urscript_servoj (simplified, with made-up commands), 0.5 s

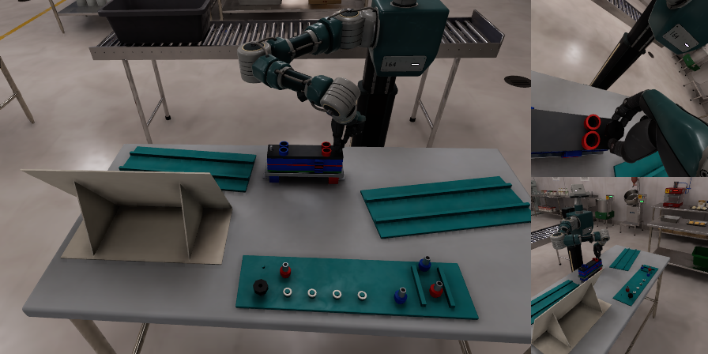R joints 84 57 -83 104 122 -104 -103, 398 -197 137, 0 -2 -100, -91 42 -1, 25, tips 14 26 124, 24 66 126, 6 65 125, -10 40 65, -22 39 58. Torso joints 697. Base. Camera 1254 -326 751, -75 -8 -66, -7 100 -4
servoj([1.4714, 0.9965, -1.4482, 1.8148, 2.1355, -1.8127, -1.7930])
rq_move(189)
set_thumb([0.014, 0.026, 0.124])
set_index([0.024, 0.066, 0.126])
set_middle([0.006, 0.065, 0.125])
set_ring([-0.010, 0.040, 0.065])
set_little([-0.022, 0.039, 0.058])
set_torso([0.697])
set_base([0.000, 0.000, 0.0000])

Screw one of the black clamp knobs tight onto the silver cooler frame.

servoj([1.4016, 1.3384, -1.3974, 2.0666, 2.0335, -1.1965, -0.9531])
rq_move(237)
set_thumb([0.022, 0.064, 0.106])
set_index([0.020, 0.042, 0.117])
set_middle([0.006, 0.047, 0.116])
set_ring([-0.010, 0.041, 0.060])
set_little([-0.021, 0.040, 0.054])
set_torso([0.701])
set_base([0.000, 0.000, -0.0002])
